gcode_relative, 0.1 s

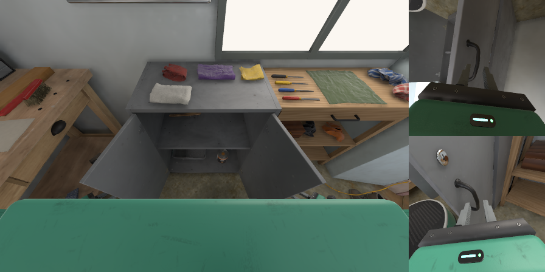R 294 -478 576, 67 61 -43, 67 -74 0, 30. L 291 492 576, 67 -61 -43, 67 74 -1, 30. Base. Head 0 55. Camera 124 0 1358, 57 0 -82, 0 -100 0

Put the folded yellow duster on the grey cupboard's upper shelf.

T1 G91 G1 X-9.3 Y1.3 Z7.4 A-0.5 B0.6 C-2.0 S30.3
T2 G91 G1 X-8.6 Y-1.3 Z7.4 A0.5 B0.6 C2.0 S30.4
